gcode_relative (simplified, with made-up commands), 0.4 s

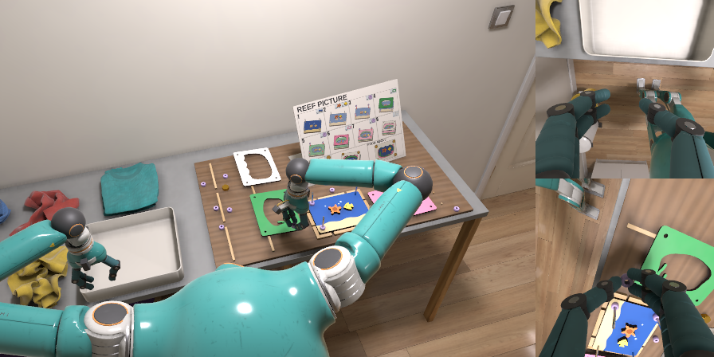R 397 -261 107, 3 3 -100, 92 38 4, 7, tips 0 -12 145, 12 11 147, -12 12 147. L 306 308 185, 0 0 -100, 0 -100 0, 38, tips 0 28 145, 12 -27 147, -12 -27 147. Base. Camera -429 10 1174, 69 -16 -71, -26 -96 -4

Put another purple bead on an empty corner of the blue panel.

T1 G91 G1 X5.2 Y-96.4 Z15.4 A0.0 B0.0 C0.0 S0.0
